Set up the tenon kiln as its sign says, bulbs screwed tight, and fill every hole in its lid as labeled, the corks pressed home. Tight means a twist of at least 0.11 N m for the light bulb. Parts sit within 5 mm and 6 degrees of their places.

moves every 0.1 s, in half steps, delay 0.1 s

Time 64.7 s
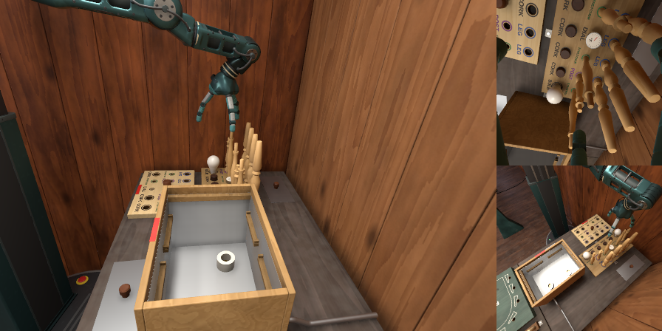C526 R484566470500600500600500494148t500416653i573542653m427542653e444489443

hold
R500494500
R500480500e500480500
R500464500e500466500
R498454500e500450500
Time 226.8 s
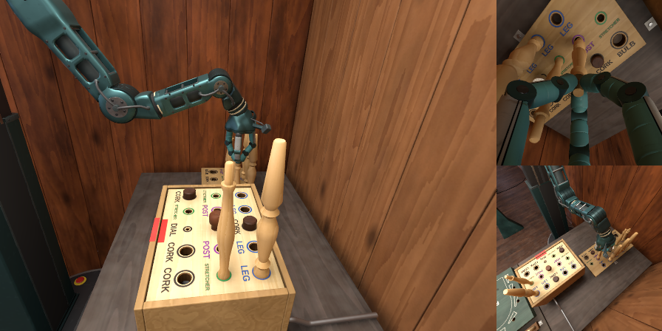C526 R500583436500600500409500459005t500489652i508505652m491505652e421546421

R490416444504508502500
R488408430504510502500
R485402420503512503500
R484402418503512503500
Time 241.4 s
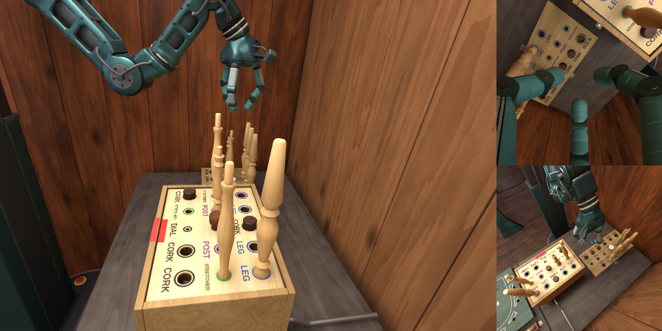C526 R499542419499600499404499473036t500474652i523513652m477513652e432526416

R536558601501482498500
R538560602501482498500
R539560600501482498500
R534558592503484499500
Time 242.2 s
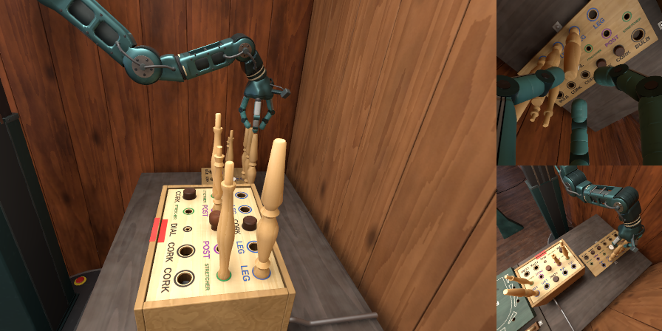C526 R513568456499600499413499451036t500474652i523513652m477513652e435521431

R504550502t500501500i499500500
R501550498t500505500i496498500m504498500
R501546498
R500532500t500505500i496498500
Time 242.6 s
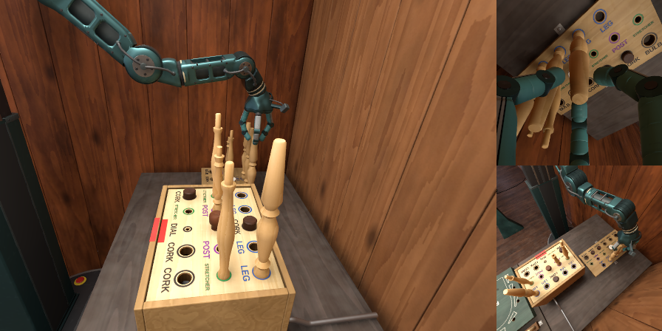C526 R513579457500600499413499451031t500477652i521512652m479512652e434522431

R500518500t500505500i496498500m504498500
Rt500505500i496498500m504498500
R498502499t500505500i496498500m504498500
Rt500499500i498499500m499500500
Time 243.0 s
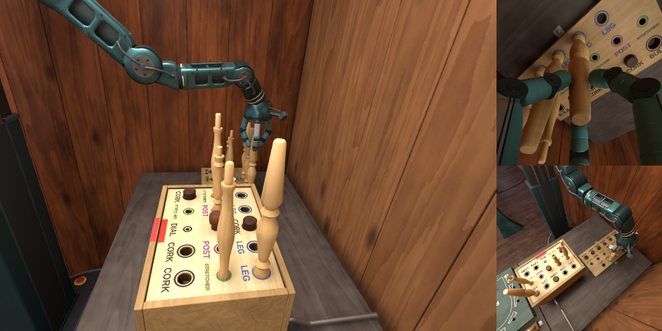C526 R513582457500600500413500451022t500482653i517510653m483510653e434522431

Rt500505497i493496496m507496496
Rt500513493i484491490m517490490
R500488500t500520490i477487485m524486485
R500470500
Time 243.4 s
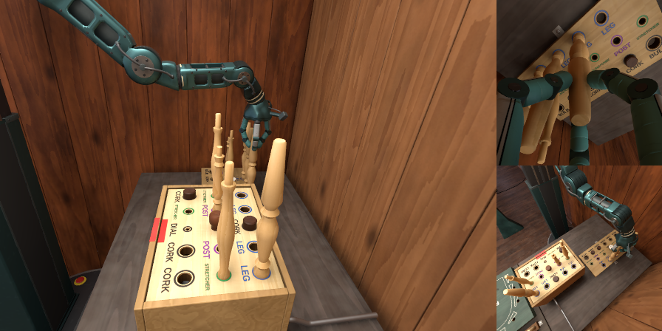C526 R513582457500600500413500451018t500483652i515509652m484509652e434522431

R502456496t500518491
R499446491
R499438471500504500500
R497432449502510501500
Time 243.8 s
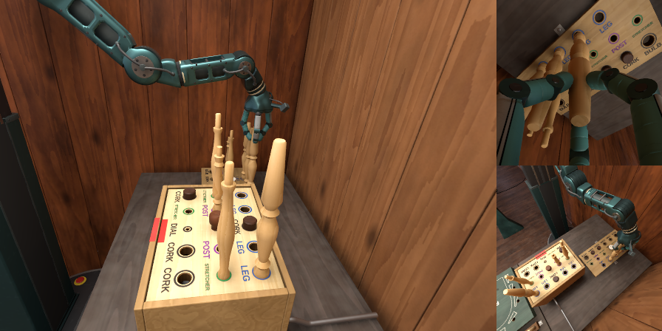C526 R513572455500600500413500451018t500484652i515508651m484509651e434522430

R497426428502514501500
R497422412502514501500
R496420403502516501500
R497418402503516503500
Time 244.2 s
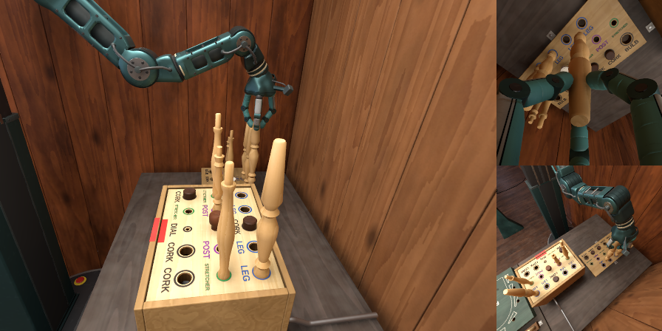C526 R512556439500600501408501460018t500484652i515508651m484509651e435522422

R496418403503516503500
R496418403504516502500
R496420403504516502500
R497422402503518503500
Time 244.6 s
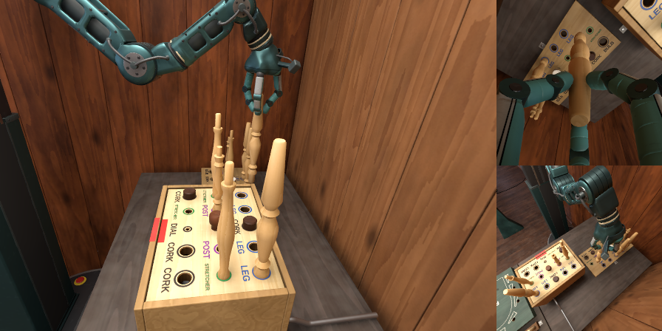C526 R512538418500600505404501472018t500484652i515508651m484509651e441517411

R497430397501518503500
R497444391499518502500
R498462384497520501500
R499476381496522500500
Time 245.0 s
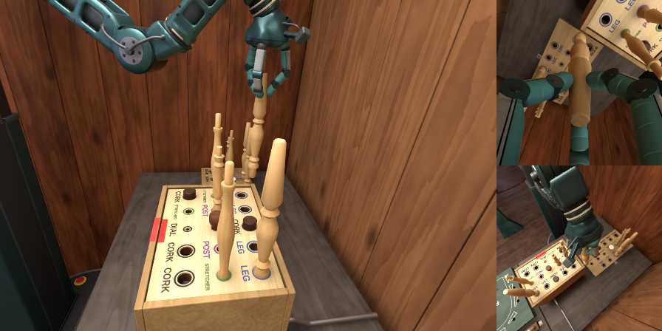C526 R511525395499600505401500486018t500484652i515508651m484509651e445509398

R499484376494522500500
R500488374494522500500
R500492374494522500500
R501498377496522498500
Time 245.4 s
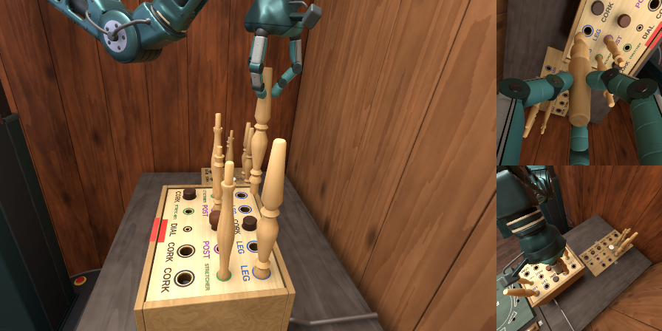C526 R511522367500600502400499503018t500484652i515508651m484509651e444502385

R500510390496520498500
R499524409496516498500
R497530438498512499500
R499530471
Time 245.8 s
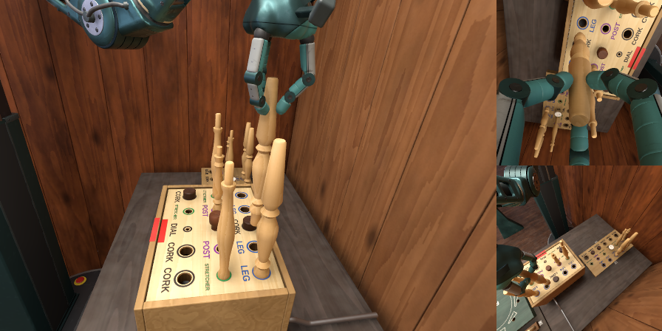C526 R511525345500600500401500516018t500484652i515508651m484509651e442498376

R499522491498502499500
hold
hold
hold
